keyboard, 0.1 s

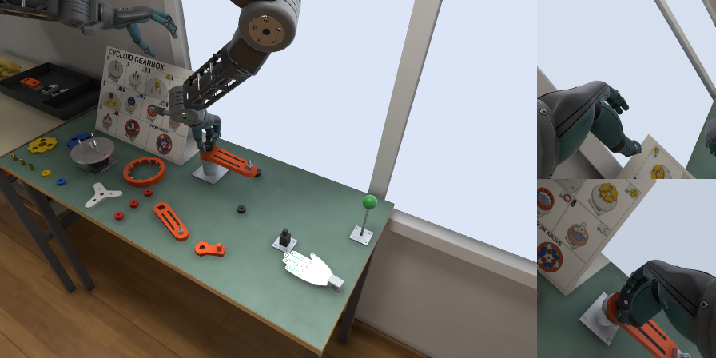R -187 645 895, -1 100 -1, 35 1 94, 31, tips 15 26 124, 24 71 125, 6 72 125, -10 43 56. L -297 383 1018, 51 84 20, -77 55 -31, 65, tips 15 -7 125, 21 -86 126, 4 -87 125, -12 -88 122. Base. Camera 1555, 0 66 75, 100 0 0

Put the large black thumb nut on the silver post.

R> e1 thumb 0 -4 0 index 0 2 0 middle 0 2 0
